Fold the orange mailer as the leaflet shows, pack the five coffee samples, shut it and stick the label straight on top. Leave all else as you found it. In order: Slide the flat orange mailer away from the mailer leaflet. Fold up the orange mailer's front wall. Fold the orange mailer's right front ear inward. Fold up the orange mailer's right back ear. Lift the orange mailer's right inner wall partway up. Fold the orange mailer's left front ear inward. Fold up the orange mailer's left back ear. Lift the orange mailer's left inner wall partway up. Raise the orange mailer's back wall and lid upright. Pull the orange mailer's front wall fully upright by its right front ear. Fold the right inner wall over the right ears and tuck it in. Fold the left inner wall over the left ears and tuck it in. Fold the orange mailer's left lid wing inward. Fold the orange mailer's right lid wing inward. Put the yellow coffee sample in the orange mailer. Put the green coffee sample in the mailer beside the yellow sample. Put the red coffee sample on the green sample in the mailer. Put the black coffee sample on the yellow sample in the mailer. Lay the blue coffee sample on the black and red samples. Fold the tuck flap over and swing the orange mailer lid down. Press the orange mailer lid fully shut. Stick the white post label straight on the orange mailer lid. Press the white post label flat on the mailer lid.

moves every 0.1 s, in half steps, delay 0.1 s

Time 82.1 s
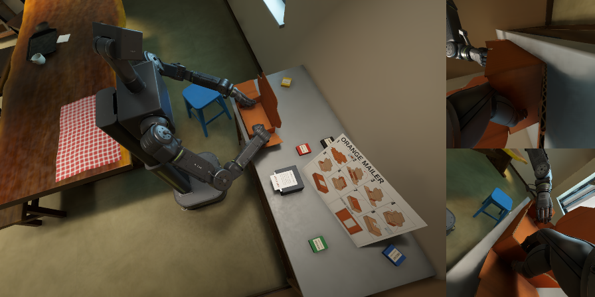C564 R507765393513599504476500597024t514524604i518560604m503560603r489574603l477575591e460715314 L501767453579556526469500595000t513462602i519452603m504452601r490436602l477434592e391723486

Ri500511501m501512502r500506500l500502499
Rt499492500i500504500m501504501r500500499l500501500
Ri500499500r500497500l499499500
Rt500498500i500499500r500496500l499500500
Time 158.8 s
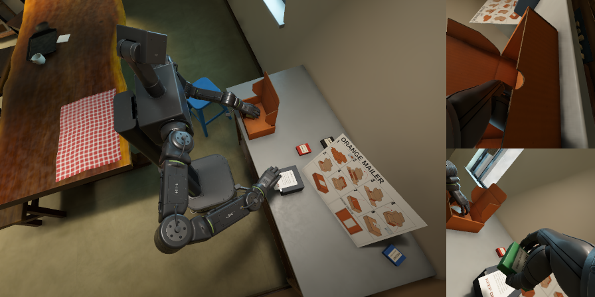C564 R515722318528590534557456570049t512509604i518571605m504571605r489571602l477567592e438652255 L499771433524592530411508546078t513506605i517416606m503415605r489415602l476416588e400735461

L494420502496498501500
L487410499488496501500
L479420498477490500500
L470436498467486501500
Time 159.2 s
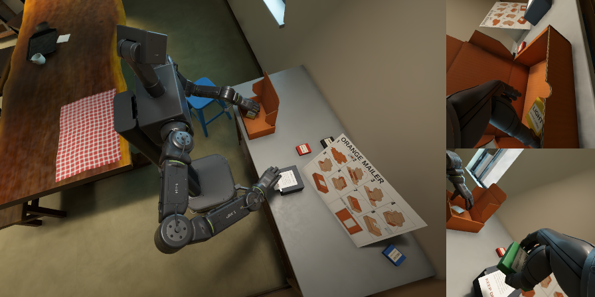C564 R515722318528590534557456570049t513509604i518571605m504571605r489571602l477567592e438652255 L498757432523594525410511543078t513506605i517416606m503415605r489415602l476416588e401734464

L464450498461484503500
L462458498457482502500
L457464516461486501500
L450472545466492499500
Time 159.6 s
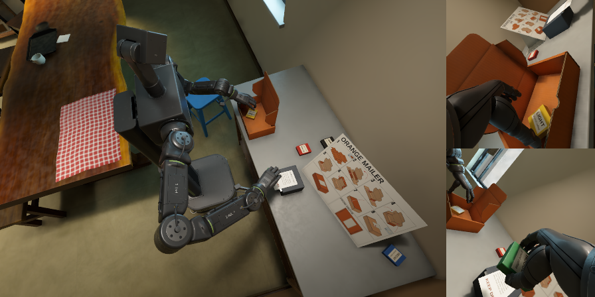C564 R515722318528590534557456570049t513509604i518571605m504571605r489571602l477567592e438652255 L491749432521598504407519530078t513506605i517416606m503415605r489415602l476416588e395733465

L445480578477500498500e421450568
L444488603487508497500e416428586
L444484618493510496500
L447472621495510491500
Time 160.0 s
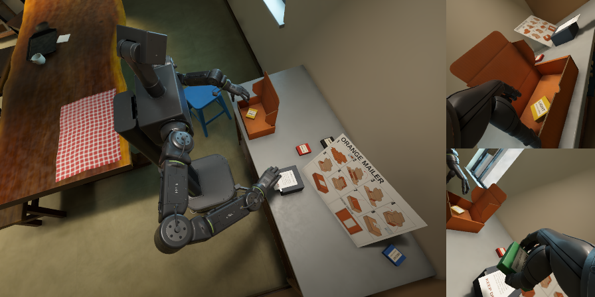C564 R515722318528590534557456570049t513509604i518571605m504571605r489571602l477567592e438652255 L482746447522597493408523530078t513506605i517416606m503415605r489415602l477416588e380722478

L449456616496506487500
L454440609496502485500e426388556
L456430604495500483500e432404531
L458424603495500483500e435434506
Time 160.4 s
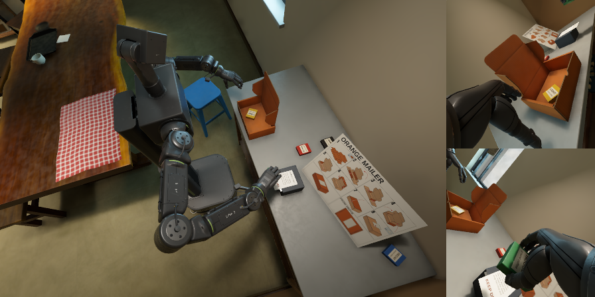C564 R515722318528590534557456570049t513509604i518571605m504571605r489571602l477567592e438652255 L474736466530595489411532532078t513506605i517416606m503415605r489415602l476416588e367702489

L458424603495498483500
L457424606495498483500
L462440586496498485500
L475464553
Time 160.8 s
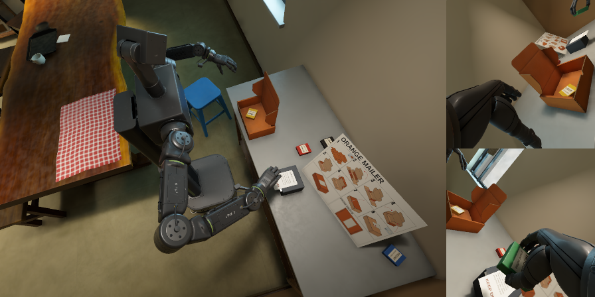C564 R515722318528590534557456570049t513509604i518571605m504571605r489571602l477567592e438652255 L467723483540590486415543530078t513506605i517416606m503415605r489415602l477416588e358699486

hold
hold
Rt499524496
hold
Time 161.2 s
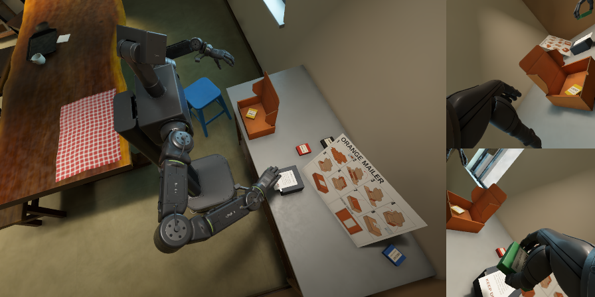C564 R515722318528590534557456570049t513509604i518571605m504571605r489571602l477567592e438652255 L466722486542590486415544530078t513506605i517416606m503415605r489415602l477416588e357699484

hold
hold
L498502501
hold
hold
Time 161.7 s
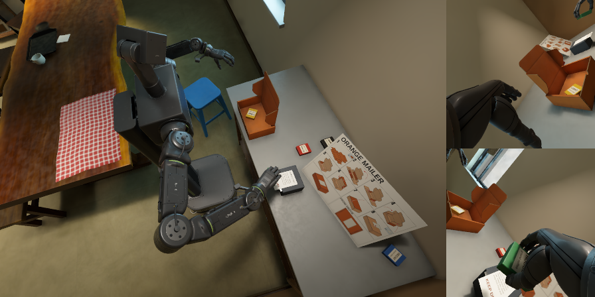C564 R515722318528590534557456570049t513509604i518570605m504571605r489571602l477567592e438652255 L466722486542590486415544530078t513506605i517416606m503415605r489415602l477416588e357700484

L498500501
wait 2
R488512539497500503500
R478526579495500504500
R472536609493500506500
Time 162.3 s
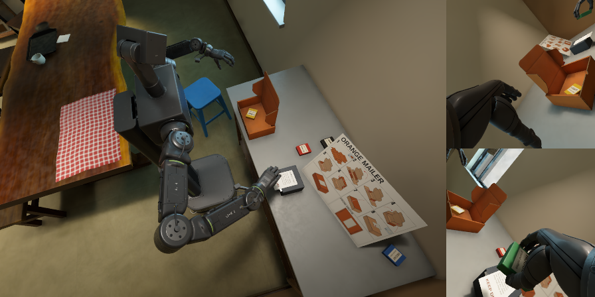C564 R514723321527590533557457570049t512509604i518570605m504571605r489571602l477567592e440654255 L466722486542590486415544530078t513506605i517416606m503415605r489415602l477416588e357700484

R470538616491500507500
R468538617491500507500
R468538617491500507500
R470538616493500504500
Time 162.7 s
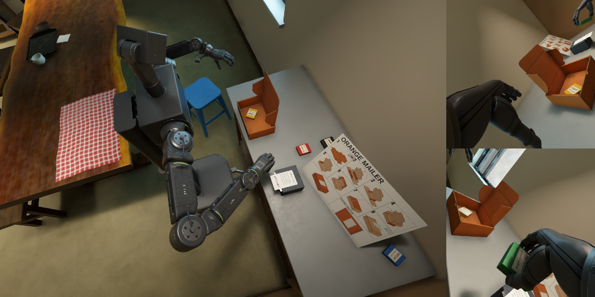C564 R509730341523593529559463572049t512509604i518570605m504571605r489571602l477567592e452665257 L466722486542590486415544530078t513506605i517416606m503415605r489415602l477416588e357700484

R468538617493500506500
R468538615493500506500t501524496e608564561
R468536615491502507500e611566577
R468536617491500505500e606572591
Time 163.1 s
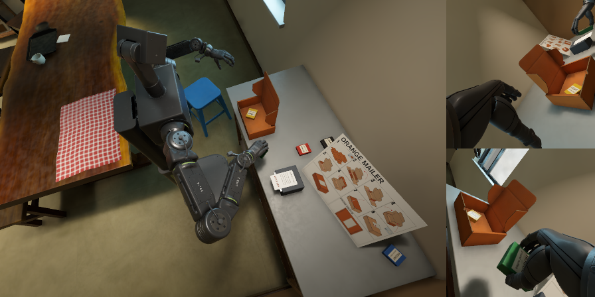C564 R504737361520595524561468573049t513509604i518570605m504571605r489571602l477567592e470677267 L466722486542590486415544530078t513506605i517416606m503415605r489415602l476416588e357699484

R468536617491500507500e599572603
R471534618493504506500e590572614
R475530617493508506500
R480520622493514506500
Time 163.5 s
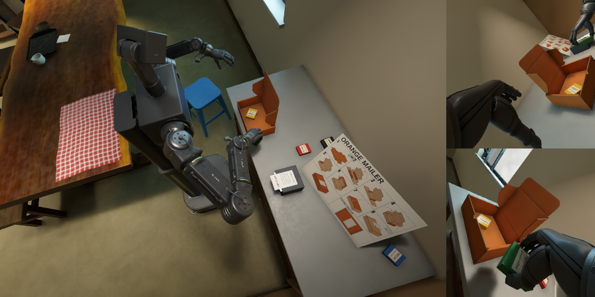C564 R499744382516597519563475574049t513509604i518570605m504571605r489571602l477567592e487690286 L466722486542590486415544530078t513506605i517416606m503415605r489415602l477416588e357699484

R484512623493518506500
R489506625493522506500e546552657
R494508620493522506500e532540653
R517526591490516509500
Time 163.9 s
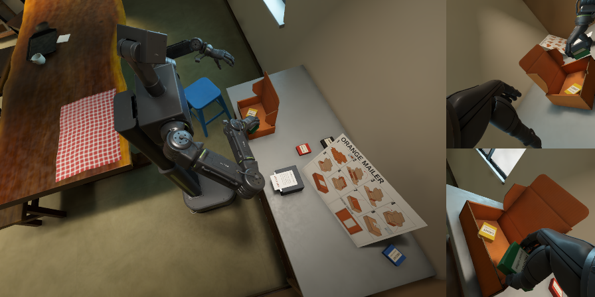C564 R497747404514598513572481567049t513509604i518570605m504571605r489571602l477567592e495700313 L466722487542590486415544530078t513506605i517416606m503415605r489415602l477416588e357699484

R539550558489508511500
R547570526491502511500
R538576510494500508500
R523578502e487522514
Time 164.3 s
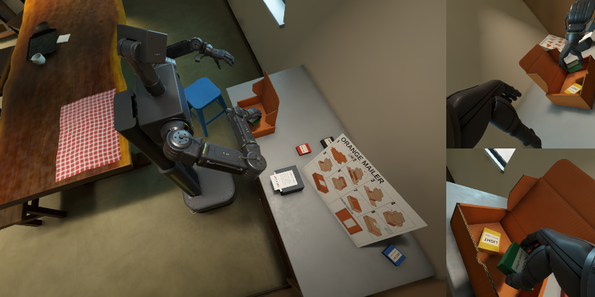C564 R502756414508600506576490564049t513509604i518570605m504571605r489571602l477567592e496703323 L466722487542590486415544530078t513506605i517416606m503415605r489415602l477416588e357699484

R512576499e484526511
R505564496e485524506
R501546496e488520503
R501526496
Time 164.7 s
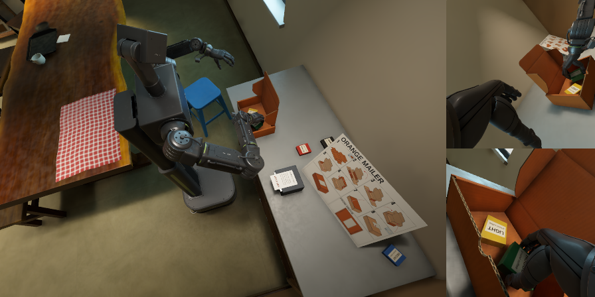C564 R504769415507600505576492565049t513509604i518570605m504571605r489571602l477567592e493707325 L466722487542590486415544530078t513506605i517416606m503415605r489415602l477416588e357699484

hold
hold
hold
hold
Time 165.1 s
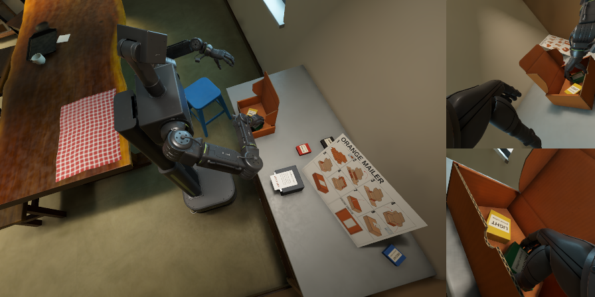C564 R504771415507600505576491564049t513509604i518570605m504571605r489571602l477567592e493707325 L466722487542590486415544530078t513506605i517416606m503415605r489415602l477416588e357700484

hold
hold
R499498496
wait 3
Rt501518498i500492500m500494500r500498500
Rt500506500i500497500m500498500r500499500
Rt500499500i500501500m500501500r500501500l500501500
Rt500499500i500501500r500501500l500502500
Rt500499500i500502500m500502500r500502500l500503500
Rt500499500i500502500m500502500r500503500l500503500
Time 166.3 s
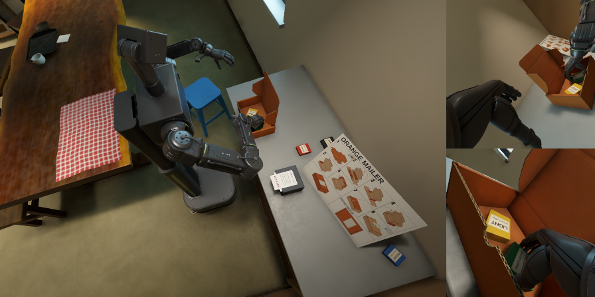C564 R504771414507600505576491564054t513506604i518572605m503572605r489572602l477569592e493707324 L466722487542590486415544530078t513506605i517416606m503415605r489415602l477416588e357700484

Rt500494500i500505500m500506500r500506500l500506500
Rt500490500i500510500m500511500r500510500l500512497
Rt500486499i500514499m500515500r500513500l500514495
Rt500488499r500509500l500512495
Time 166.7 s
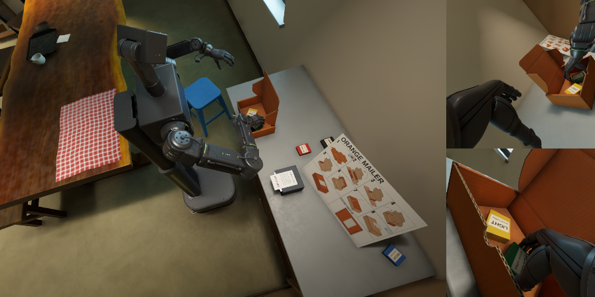C564 R504771414507600505576491564069t513498605i518580606m503581605r489580602l477578590e493707324 L466722487542590486415544530078t513506605i517416606m503415605r489415602l477416588e357700484

Rt500493499i500506499m500506500r500506500
Rr500504500
hold
hold
hold
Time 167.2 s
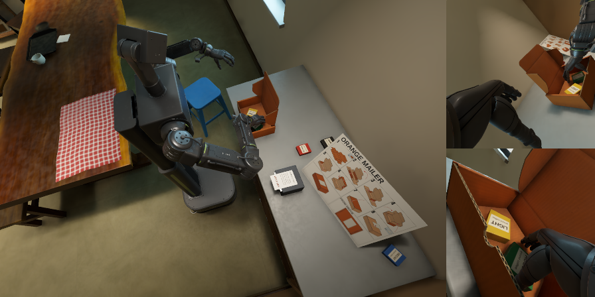C564 R504771414507600505576491564081t513489603i518589604m503589605r489590602l477587586e493707324 L466722487542590486415544530078t513506605i517416606m503415605r489415602l477416588e357700484

hold
R499492498
R499464498
R497432497
R486408494503498497500e520464484
R470402488507494494500e518464476
